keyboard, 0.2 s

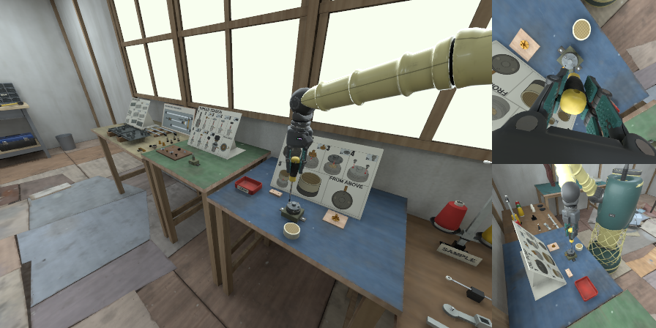R 183 325 614, 0 100 0, -99 0 17, 31. Base. Camera 551, 0 46 89, 100 0 0

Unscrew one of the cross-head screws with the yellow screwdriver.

> r1 k1 e26 x9
